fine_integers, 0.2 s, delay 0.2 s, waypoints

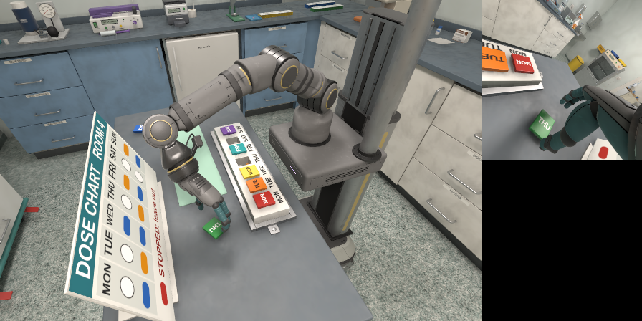R 482 290 59, -1 2 -100, -50 87 2, 68, tips 12 -1 104, 18 80 105, 4 80 105. Base. Camera 523 641 536, -22 -71 -67, -95 32 -2
48221,28972,5946,8071,-30291,-318,6810,1238,-83,10420,1773,7953,10546,375,8022,10525,0,0,0

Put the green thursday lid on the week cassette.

48171,29095,2476,8084,-30289,-317,5596,1246,690,10422,1773,7537,10546,376,7375,10524,-67,3,-3
